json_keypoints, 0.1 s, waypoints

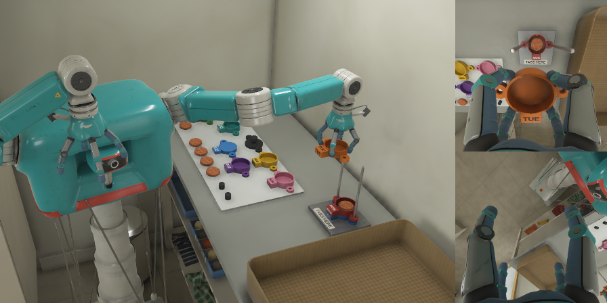R 346 -78 1313, 0 0 -100, 0 100 0, 126, tips 0 -73 123, 72 0 123, 0 72 123, -72 0 123. L 349 651 1143, -1 0 -100, 80 60 -1, 70, tips 0 41 123, 42 0 123, 0 -42 123, -41 0 123. Base. Camera 1299 -241 1925, -74 40 -54, 47 88 0
{"right": {"points": [346.3, -77.9, 1432.9, 346.1, -150.8, 1312.8, 346.1, -4.7, 1312.9], "thumb": [0.0, -72.6, 123.2], "index": [72.4, 0.0, 123.3], "middle": [0.0, 72.4, 123.3], "ring": [-72.4, 0.0, 123.3]}, "left": {"points": [350.4, 651.2, 1262.9, 384.6, 677.8, 1142.4, 313.0, 623.8, 1143.5], "thumb": [0.0, 40.7, 122.8], "index": [41.7, 0.0, 123.2], "middle": [0.0, -42.4, 123.1], "ring": [-41.5, 0.0, 123.0]}, "base": [0.0, 0.0, 0.000]}

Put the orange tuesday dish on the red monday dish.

{"right": {"points": [345.4, -77.9, 1433.1, 345.3, -151.0, 1313.1, 345.2, -4.9, 1313.1]}, "left": {"points": [369.3, 661.8, 1262.7, 399.1, 684.4, 1142.7, 339.2, 639.5, 1142.7], "thumb": [0.0, 21.5, 117.5], "index": [12.1, 0.0, 114.5], "middle": [0.0, -12.4, 114.4], "ring": [-12.7, 0.0, 114.5]}, "base": [0.1, 0.0, 0.000]}
